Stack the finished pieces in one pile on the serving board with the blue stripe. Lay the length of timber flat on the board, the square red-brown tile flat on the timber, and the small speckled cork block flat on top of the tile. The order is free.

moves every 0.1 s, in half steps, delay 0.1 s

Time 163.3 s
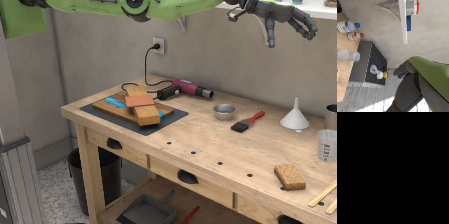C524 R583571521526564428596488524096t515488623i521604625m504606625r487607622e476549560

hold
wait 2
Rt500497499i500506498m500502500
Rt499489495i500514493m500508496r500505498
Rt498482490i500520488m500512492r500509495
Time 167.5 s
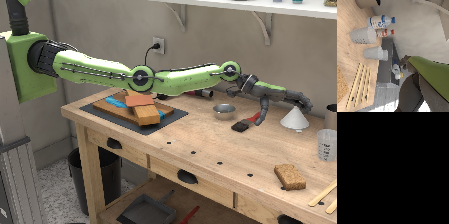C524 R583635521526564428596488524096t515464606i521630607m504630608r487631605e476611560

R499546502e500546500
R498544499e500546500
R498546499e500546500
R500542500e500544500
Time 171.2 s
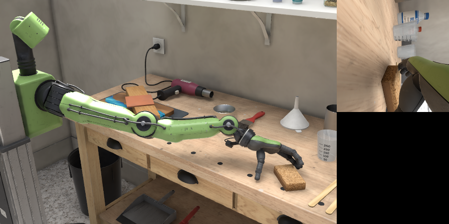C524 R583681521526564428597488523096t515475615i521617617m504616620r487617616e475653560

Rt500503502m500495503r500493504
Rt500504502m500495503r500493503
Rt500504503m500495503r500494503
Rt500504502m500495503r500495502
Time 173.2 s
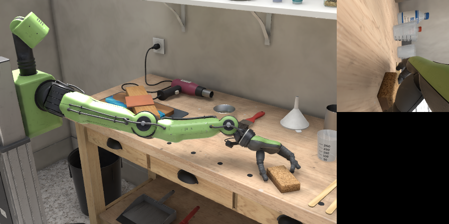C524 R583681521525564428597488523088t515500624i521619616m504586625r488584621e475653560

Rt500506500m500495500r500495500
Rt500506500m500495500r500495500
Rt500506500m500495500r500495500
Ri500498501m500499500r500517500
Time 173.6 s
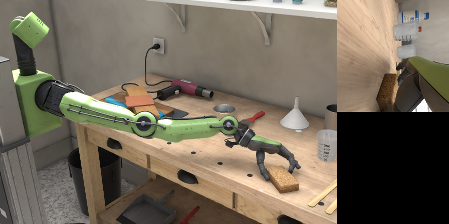C524 R583681521525564428597488523079t515506624i521619616m504582625r488577621e475653560

Rt500513500i500494503m500497499
Rt501521499i500490504m500494499
Ri500491503m500492498
Rt500518498i500493503m500487498r500499500
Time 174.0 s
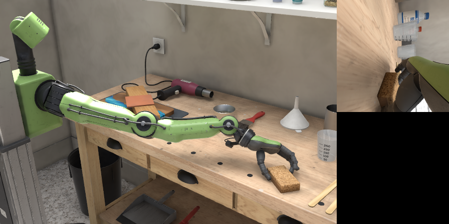C524 R583681521525564428597488523071t516512625i521611619m504585626r488595621e475653560

R500500500t500515498i500496502m500484497
Ri500496502m501483497r500498500
Rt499515498r500498500
Rt499516498i500498501m501483497
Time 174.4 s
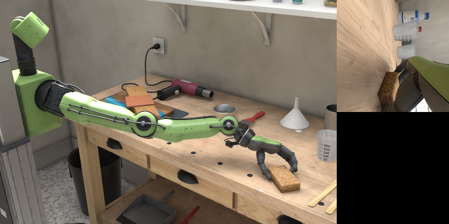C524 R583681521525564428597488523067t516513625i521604622m504586626r488593621e475653560

hold
Rt499522496i500493503m501477496r500493500
hold
R500494500
R500486500i500498501m501479496
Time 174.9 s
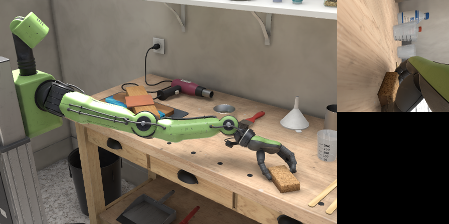C524 R583681521525564428597488523064t516513624i521599625m504585626r488587621e475653560

R499474502
R499464504
R496460507500502500500
R494460511
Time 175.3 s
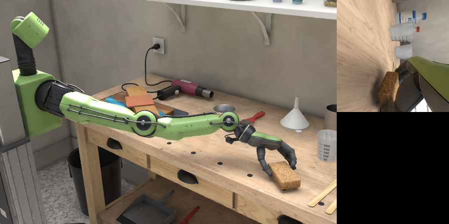C524 R583677521525564427597488523063t516514624i521597626m503585626r488586621e475652560

R496468511t497521497m501478496
R498476508
R497484503
R497492501
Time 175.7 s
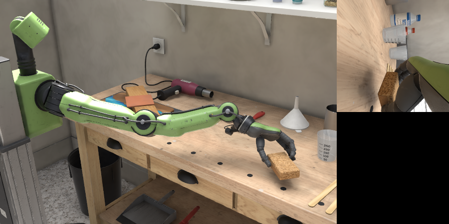C524 R582669523524564427597488522063t516513625i521597626m504585627r488586621e475651559

hold
hold
R500498521499500497500
R501494544495498496500
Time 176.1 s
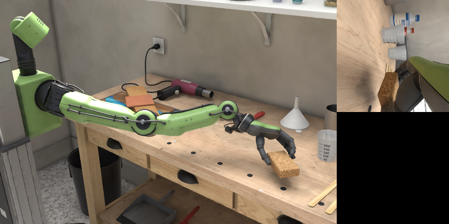C524 R582669523524564427597488522063t515513625i521597626m504585627r488586621e475651559

R499490571494494494500
R493488588494490492500
R485486600495488490500
R478482604495486488500
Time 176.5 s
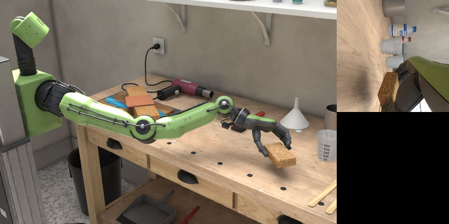C524 R581667540532559426595484528063t515513625i521597626m504585627r488586622e473660557

R470480604496484486500
R462478599496484486500
R455474595498482485500
R450470593498480485500
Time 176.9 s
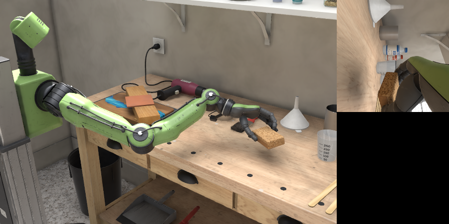C524 R574662562546553429589475539063t515513625i521597626m504585627r488586621e469665552

R443466589498480485500
R438464583499478483500
R435464580499476483500
R432462577499476483500
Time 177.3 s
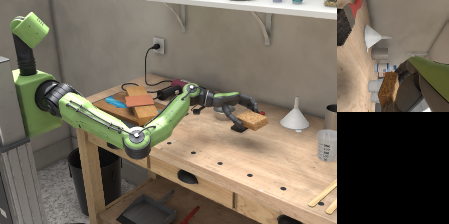C524 R562655581563545437577465553063t515513625i521597626m504585627r488586622e466662545

R430462576498474485500t497522496m501478495
R428466576498472485500
R427468573500472487500
R425470573499470489500m502479495
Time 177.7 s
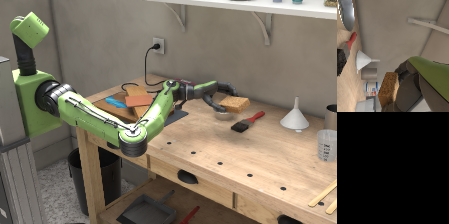C524 R547648598579537452561458568063t515513625i521597626m504585627r488586621e464653538

R424474575497468491500
R424480575496466492500e498434485
R425486573495464494500e498406487
R423490572493462496500e497408495
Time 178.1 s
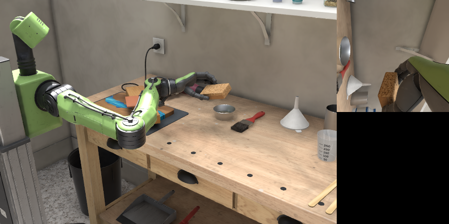C524 R531642614591530472539457581063t514513625i521597626m505585627r488586621e464639535

R423498570492462500500
R428504568493462502500
R432506564492464506500
R433510561490464505500
